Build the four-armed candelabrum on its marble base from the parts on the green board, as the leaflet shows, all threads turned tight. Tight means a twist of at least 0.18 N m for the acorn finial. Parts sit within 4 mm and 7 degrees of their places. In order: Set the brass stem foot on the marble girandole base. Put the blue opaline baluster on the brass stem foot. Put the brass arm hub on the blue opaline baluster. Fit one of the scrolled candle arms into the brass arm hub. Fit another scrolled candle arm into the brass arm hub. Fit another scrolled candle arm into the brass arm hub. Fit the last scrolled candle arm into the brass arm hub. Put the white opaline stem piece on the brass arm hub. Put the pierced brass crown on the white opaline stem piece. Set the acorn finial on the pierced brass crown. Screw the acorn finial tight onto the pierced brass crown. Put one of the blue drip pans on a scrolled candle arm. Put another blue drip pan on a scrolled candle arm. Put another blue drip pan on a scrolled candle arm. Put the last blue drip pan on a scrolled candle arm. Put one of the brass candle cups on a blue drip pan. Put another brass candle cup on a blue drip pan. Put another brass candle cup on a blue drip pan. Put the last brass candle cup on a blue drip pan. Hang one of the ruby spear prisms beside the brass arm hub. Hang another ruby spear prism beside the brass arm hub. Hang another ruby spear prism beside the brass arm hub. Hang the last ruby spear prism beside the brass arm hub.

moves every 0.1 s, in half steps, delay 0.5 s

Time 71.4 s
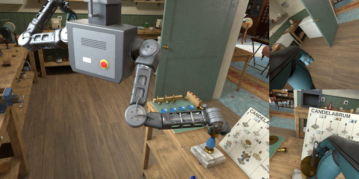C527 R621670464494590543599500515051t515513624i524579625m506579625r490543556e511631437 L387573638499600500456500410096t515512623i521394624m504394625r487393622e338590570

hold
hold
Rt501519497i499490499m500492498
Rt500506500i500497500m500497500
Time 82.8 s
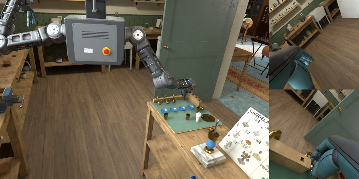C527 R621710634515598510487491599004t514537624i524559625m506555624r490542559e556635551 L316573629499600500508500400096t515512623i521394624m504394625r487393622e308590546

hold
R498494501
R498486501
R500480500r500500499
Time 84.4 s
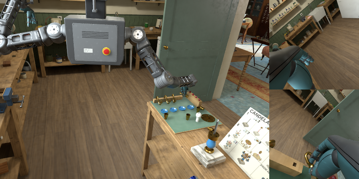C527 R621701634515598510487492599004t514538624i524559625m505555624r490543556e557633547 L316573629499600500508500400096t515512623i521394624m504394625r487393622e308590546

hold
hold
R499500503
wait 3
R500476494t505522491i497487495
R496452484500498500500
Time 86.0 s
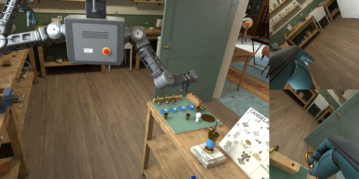C527 R619690625515598511482492598004t514538624i523559625m505555624r490543556e555630537 L316573629499600500508500400096t515512623i521394624m504394625r487393622e308590546

R467500378505480496500
R467502378505482496500
R467508378505482496500
R467514378503480497500
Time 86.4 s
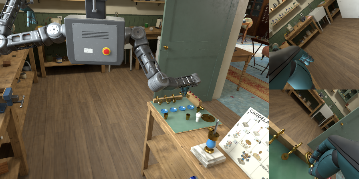C527 R612686601517597517469489594004t515538624i523559625m505555624r490543556e543626522 L316573629499600500508500400096t515512623i521394624m504394625r487393622e308590546

R468532384504480499500
R471550393506482498500
R476570411506484498500e505502502
R481578430503484497500t503521492
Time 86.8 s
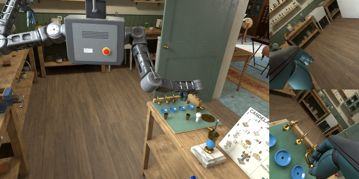C527 R605686576518596522456487589004t515538624i523559625m505555624r490543556e531622512 L316573629499600500508500400096t515512623i521394624m504394625r487393622e308590546

R490570459
R495554483
R499532496
hold
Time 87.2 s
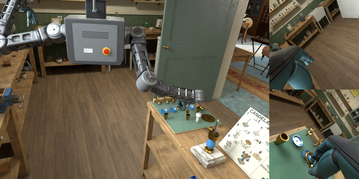C527 R598692552516594528444485582004t515538624i523559625m505555624r490543556e525620509 L316573629499600500508500400096t515512623i521394624m504394625r487393622e308590546

hold
hold
hold
R500502500
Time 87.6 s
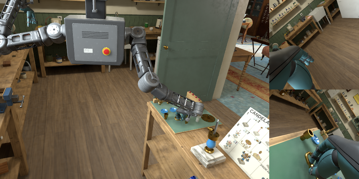C527 R595706542516594532438484577004t514538624i523559625m505555624r490543556e529623512 L316573629499600500508500400096t515512623i521394624m504394625r487393622e308590546

R502506499
R500508500
R500508500
hold
hold
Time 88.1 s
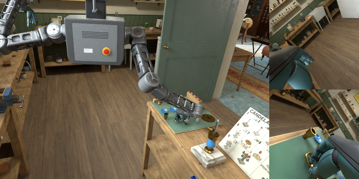C527 R595708542516594531438485577004t514538624i523559625m505555624r490543556e529623512 L316573629499600500508500400096t515512623i521394624m504394625r487393622e308590546

R500500500
hold
hold
hold
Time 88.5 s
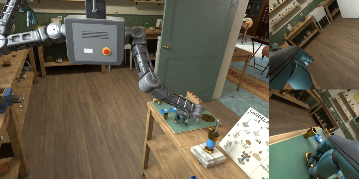C527 R595709542516594531438485577004t514538624i523559625m505555624r490543556e530624513 L316573629499600500508500400096t515512623i521394624m504394625r487393622e308590546

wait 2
Rt502511497i499493498m500495498
Rt499500500i500499500m500499500
Rt500498500i500502500m500502500
Rt500496500i500504500m500505500
Rt501493499i500506499m500508500r500499502
Rt501493500i500506500m501507501r500499505
Rt501496500i500501500r500499505
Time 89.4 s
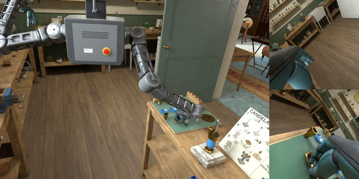C527 R595709542516594531438485577004t514538624i523559625m505555625r490543556e530624513 L316573629499600500508500400096t515512623i521394624m504394625r487393622e308590546

Rr500499506
Rr500499505
Rt501498501r500499504
R500494500
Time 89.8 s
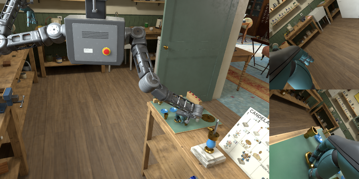C527 R595709542516594531438485577013t514533624i523563625m505560625r490543557e530624513 L316573629499600500508500400096t515512623i521394624m504394625r487393622e308590546

R500482500
R500472500t501500500
R500468500t500501500
R500474500
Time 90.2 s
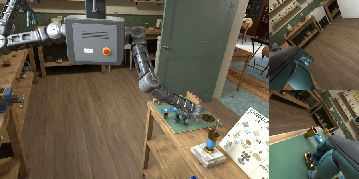C527 R595709542516594531438485577019t514530624i523564625m506564625r490541564e530624513 L316573629499600500508500400096t515512623i521394624m504394625r487393622e308590546

R500486500
hold
hold
R500500500
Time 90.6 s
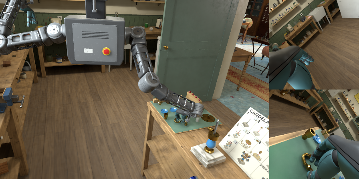C527 R595706542516594531438485577021t515528625i523564625m506564625r490540566e529622511 L316573629499600500508500400096t515512623i521394624m504394625r487393622e308590546

B501500497
B503501487
B506502472
B510503457
B514504444
